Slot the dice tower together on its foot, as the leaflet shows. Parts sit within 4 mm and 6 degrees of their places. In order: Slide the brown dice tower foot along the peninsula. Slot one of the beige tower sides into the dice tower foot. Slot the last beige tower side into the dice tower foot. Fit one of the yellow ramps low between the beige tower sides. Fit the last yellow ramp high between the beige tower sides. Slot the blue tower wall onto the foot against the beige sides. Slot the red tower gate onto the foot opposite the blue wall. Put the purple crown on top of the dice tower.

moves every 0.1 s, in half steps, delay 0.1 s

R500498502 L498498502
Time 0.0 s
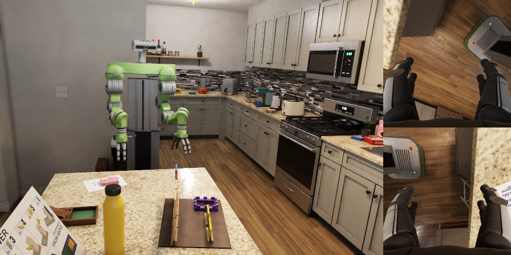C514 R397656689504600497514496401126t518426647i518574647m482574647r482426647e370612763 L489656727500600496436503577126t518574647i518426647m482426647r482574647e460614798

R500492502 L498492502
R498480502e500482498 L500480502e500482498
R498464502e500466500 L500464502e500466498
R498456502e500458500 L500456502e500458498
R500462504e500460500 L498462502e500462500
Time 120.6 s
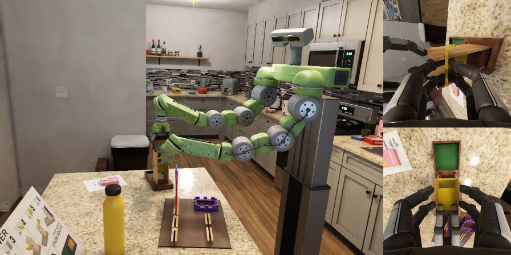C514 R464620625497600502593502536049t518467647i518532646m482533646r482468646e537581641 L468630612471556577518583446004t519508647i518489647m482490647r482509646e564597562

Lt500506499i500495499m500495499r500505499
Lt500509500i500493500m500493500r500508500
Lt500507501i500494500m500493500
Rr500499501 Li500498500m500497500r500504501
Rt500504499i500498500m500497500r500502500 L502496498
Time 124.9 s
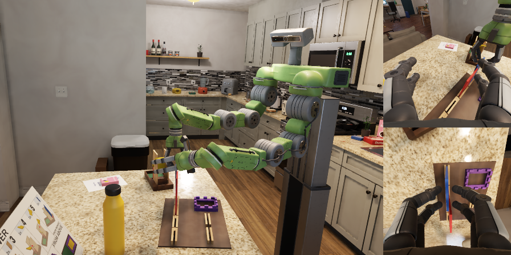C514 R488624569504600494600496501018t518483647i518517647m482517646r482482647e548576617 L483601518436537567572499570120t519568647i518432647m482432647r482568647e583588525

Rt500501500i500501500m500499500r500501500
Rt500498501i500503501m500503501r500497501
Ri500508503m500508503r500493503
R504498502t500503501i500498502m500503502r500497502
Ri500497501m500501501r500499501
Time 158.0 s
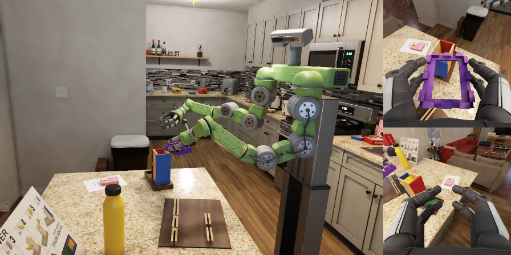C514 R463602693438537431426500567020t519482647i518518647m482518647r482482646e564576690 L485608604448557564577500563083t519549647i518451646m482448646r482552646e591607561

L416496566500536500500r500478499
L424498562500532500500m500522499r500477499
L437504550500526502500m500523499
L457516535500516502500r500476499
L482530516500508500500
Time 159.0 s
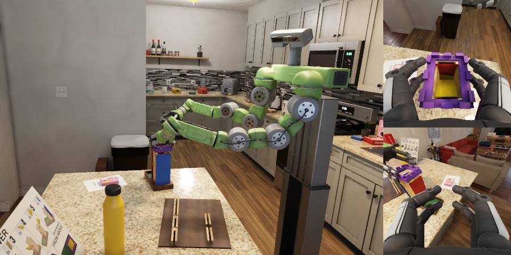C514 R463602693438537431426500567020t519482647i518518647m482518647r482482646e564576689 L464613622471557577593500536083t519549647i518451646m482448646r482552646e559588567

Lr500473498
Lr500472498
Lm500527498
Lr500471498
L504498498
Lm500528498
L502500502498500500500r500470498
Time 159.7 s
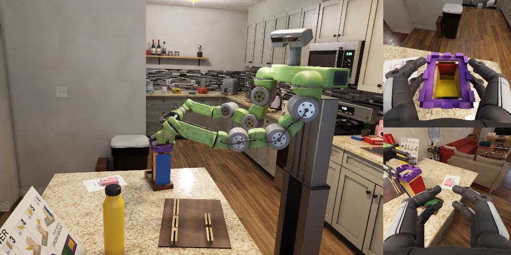C514 R463602693438537431426500567020t519482647i518518647m482518647r482482646e564576690 L464613622471557576593500536083t519549647i518451646m482448646r482552646e559588567

L502502506494500498500
L502504508492500498500m500529497r500469497
L504502508492502498500
L504502508492502498500m500530497r500468497
L502502506494502498500
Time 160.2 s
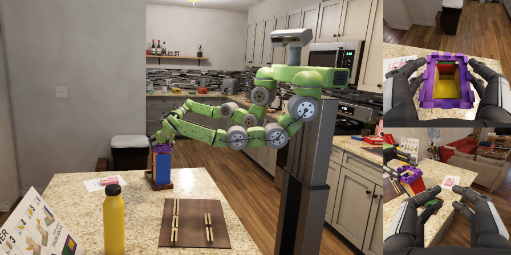C514 R463602693438537431426500567020t519482647i518518647m482518647r482482646e564576690 L464614624472562573594500535083t519549647i518451646m482448646r482552646e558586568

L502506502496500498500
L502506500m500531497r500467496
L504508498
L506506496m500532497
L508502488r500466496
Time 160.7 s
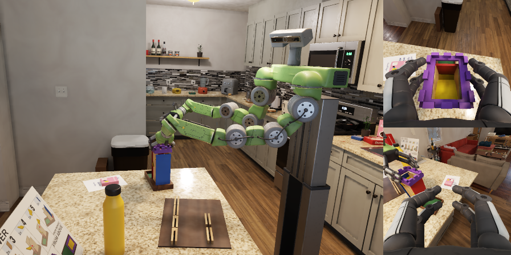C514 R463602693438537431426500567020t519482647i518518647m482518647r482482646e564576689 L464617625473564572594500535083t519549647i518451646m482448646r482552646e557585569

L510500480
L508500482502500502500r500465496
L506502490504500502500m500533496
L504504494508500504500
L504508494510500504500m500534496r500464495
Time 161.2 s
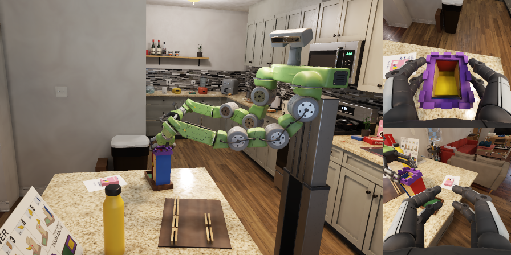C514 R463602693438537431426500567020t519482647i518518647m482518647r482482646e564576690 L465617622472562573594500535083t519549647i518451646m482448646r482552646e559587568

L504510496510498504500
L502510500m500535496
L502510500r500463495
L504512500502500500500
L504508498
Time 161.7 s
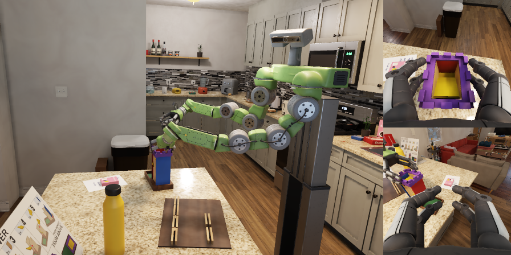C514 R463602693438537431426500567020t519482647i518518647m482518647r482482646e564576690 L465620622470558576593500536083t519549647i518451646m482448646r482552646e560590567

Lm500536495r500462495
hold
Lm500537495r500461495
hold
L504502498
L504500498t500504499i500496500m500534496r500464496
Lt500510499i500490500m500529499r500469499
Lt500515500i500485501m500522503r500476503
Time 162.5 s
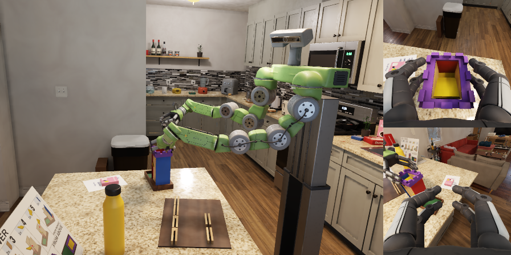C514 R463602693438537431426500567020t519482647i518518647m482518647r482482646e564576690 L465620622470557577593500536086t519551647i518449646m482448646r482552646e561591566

Lt500514501i500483500m500514506r500484506
Lt500511500m500511506r500488506
Lt500508499m500508504r500491504
Lm500505503r500495503
Lt500501500i500499500m500501501r500498501
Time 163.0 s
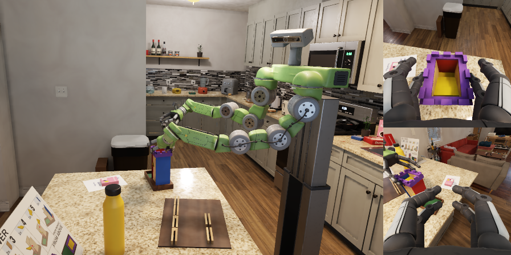C514 R463602693438537431426500567020t519482647i518518647m482518647r482482646e564576690 L465619621470557577593500536123t519570646i518431647m482447652r482552652e561591566

Lm500498500r500501500
Lm500495499r500504499
Lm500493498r500507498
Lm500491497r500510497
Lm500490496r500512496
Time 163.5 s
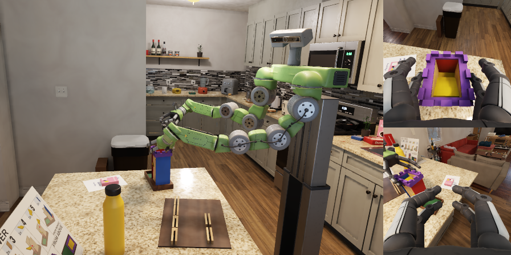C514 R463602693438537431426500567020t519482647i518518647m482518647r482482646e564576690 L465620622470557576593500536124t519570647i518430647m482440651r482559651e561591566

Lm500491496r500510496
Lr500507497
hold
hold
Lm500499500
hold
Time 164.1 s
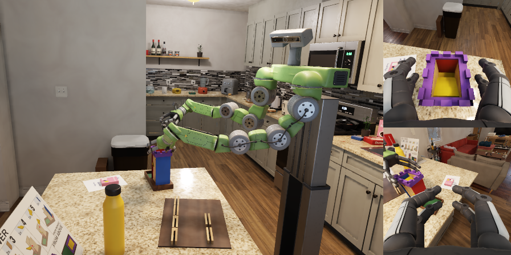C514 R463602693438537431426500567020t519482647i518518647m482518647r482482646e564576690 L465620622470557577593500536124t519570647i518430647m482430647r482570647e561591566

L504496498
hold
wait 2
L508478486500500502500e502504494
L513458472e506502488
L517444464e502496484
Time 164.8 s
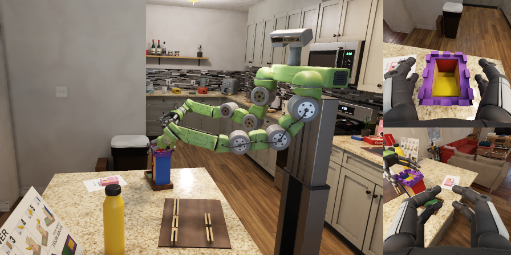C514 R463602693438537431426500567020t519482647i518518647m482518647r482482646e564576690 L465619621470557577593500536124t519570647i518430647m482430647r482570647e561591566

L519440462
L521430455
L523420447
L523412443
L525414443
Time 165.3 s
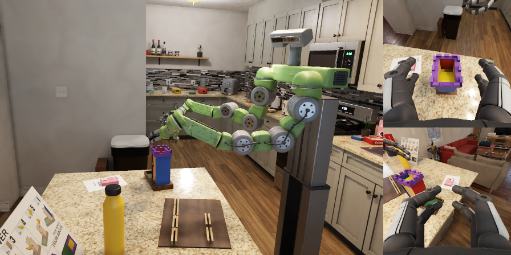C514 R463602693438537431426500567020t519482647i518518647m482518647r482482646e564576690 L469602610469557576593501537124t519570647i518430647m482430647r482570647e563589561

L521428451
L517448464
L510472482
hold
hold
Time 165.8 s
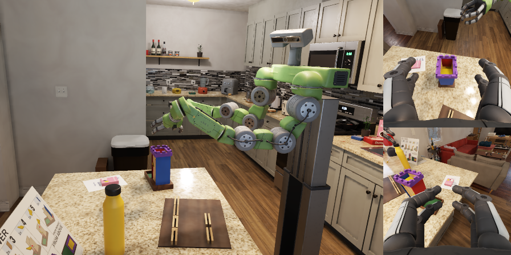C514 R463602693438537431426500567020t519482647i518518647m482518647r482482646e564576690 L474586600469557576593501536124t519570647i518430647m482430647r482570647e563583556

L502498498
hold
hold
hold
hold
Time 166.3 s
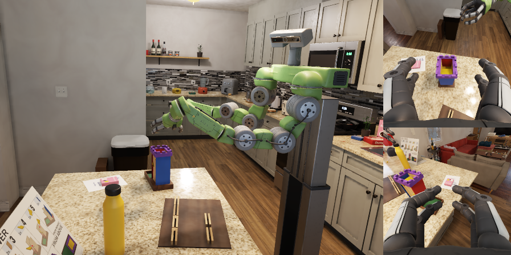C514 R463602693438537431426500567020t519482647i518518647m482518647r482482646e564576690 L473586600470557576593501536124t519570647i518430647m482430647r482570647e563583556

hold
hold
hold
L504498498
hold
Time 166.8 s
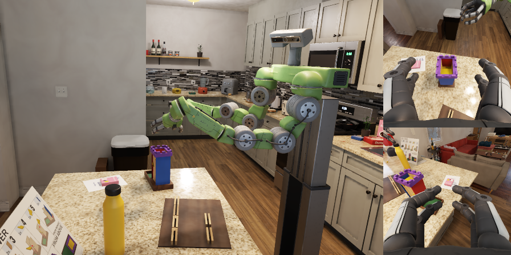C514 R463602693438537431426500567020t519482647i518518647m482518647r482482646e564576690 L473586600470557576593501536124t519570647i518430647m482430647r482570647e563583556

done
